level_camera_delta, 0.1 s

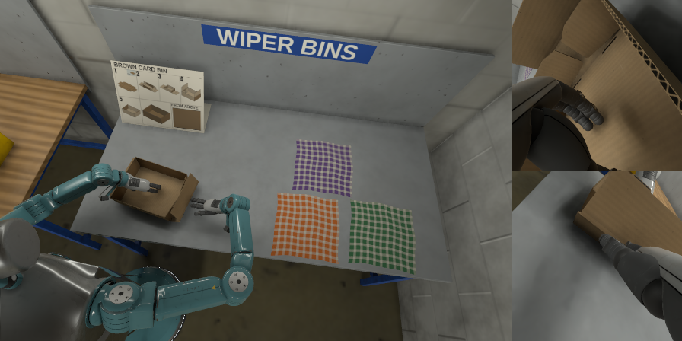R -127 1121 341, -2 100 -6, -90 1 43, 31, tips 55 104 75, 27 143 97, 5 157 97. L -428 1139 462, 3 97 25, -100 0 9, 60, tips 15 -8 124, 21 -81 125, 4 -85 125. Base. Camera 1978, 4 90 44, 100 -5 0

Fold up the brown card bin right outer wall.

R499499502500500501501t500500500i500500500m499501500 L497514500500500505505t500500500i503490501m500500500
